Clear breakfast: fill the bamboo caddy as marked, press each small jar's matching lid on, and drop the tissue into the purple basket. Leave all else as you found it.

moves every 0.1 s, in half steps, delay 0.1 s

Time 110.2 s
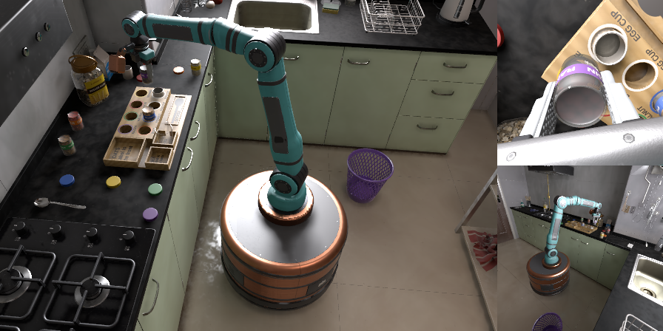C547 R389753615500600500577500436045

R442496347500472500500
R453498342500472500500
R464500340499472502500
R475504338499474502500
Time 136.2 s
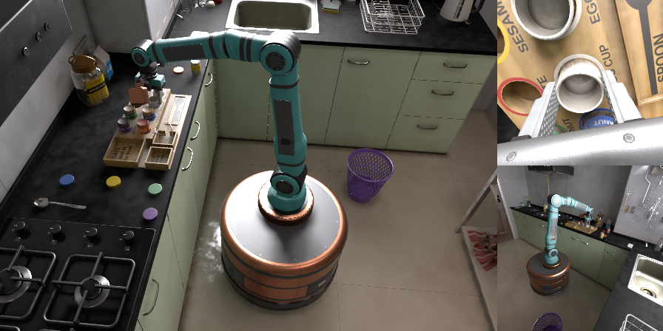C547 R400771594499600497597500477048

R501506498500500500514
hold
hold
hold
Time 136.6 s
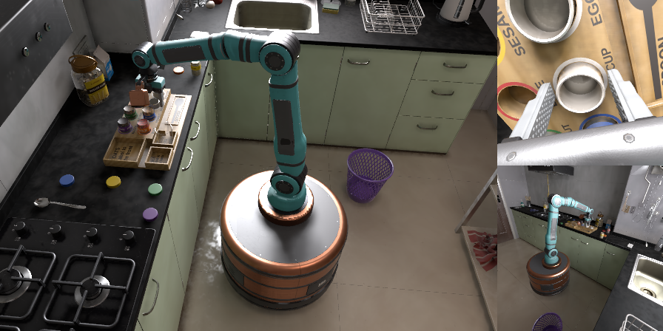C547 R400773594499600497597500477062

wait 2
R500472500500500500512
R499446509500502500500
R491420539502508501500
R481414576502514501500
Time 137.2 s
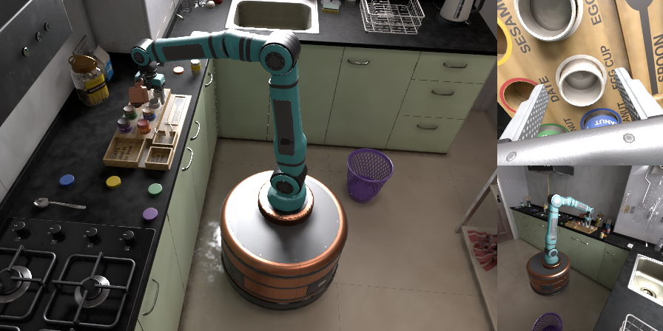C547 R400768595499600497597500477074

R470432614502518501500
R465458637501520498500
R461480651501522498500
R460492656503524499500
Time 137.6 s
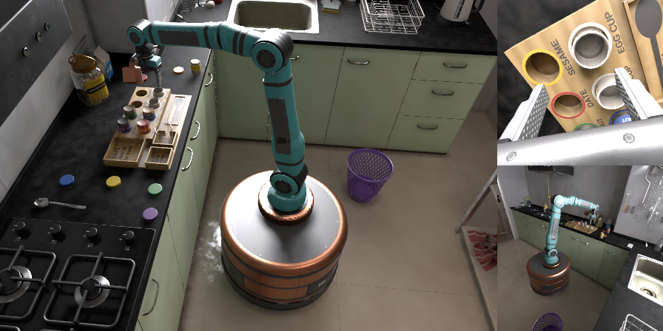C547 R395758613499600497594500467074

R460496656503526499500
R462498657506526499500
R460498656504524498500
R460498656504522498500
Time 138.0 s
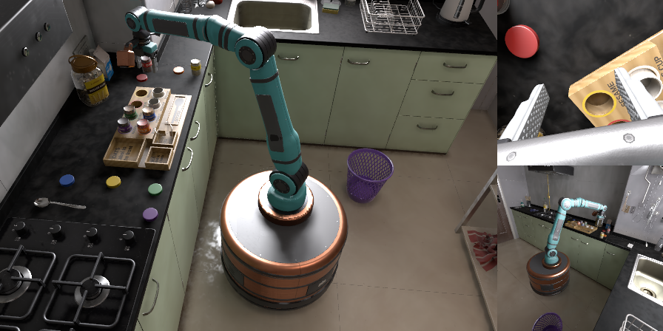C547 R387757643500600498588499452074

R462498650503520499500
R467500638503516499500
R474498609503512499500
R482498579503508499500
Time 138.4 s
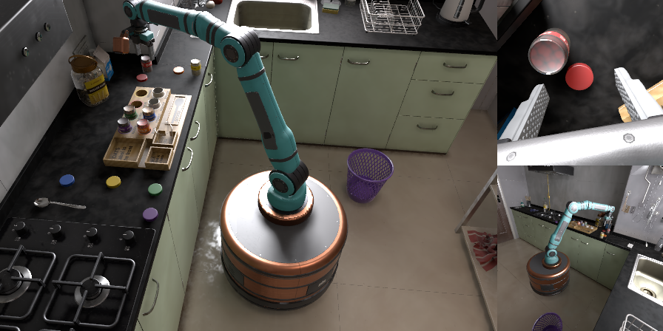C547 R381758664500600499583499444074

R489496543
R497496519502502501500
R499496504
hold
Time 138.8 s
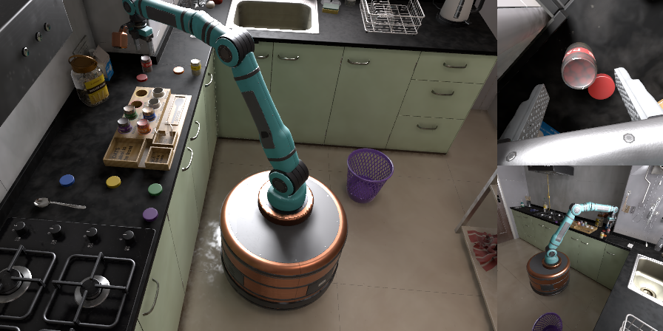C547 R379757672500600499581499442074

hold
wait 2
R501520496
R499544494
R498570496
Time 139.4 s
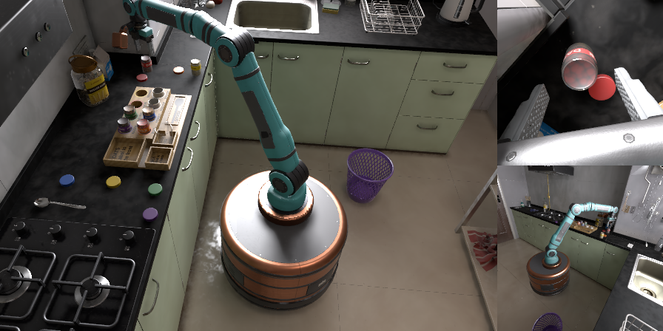C547 R379759672500600500581500442074

R499580497
R501572498
R502554497
R502528497
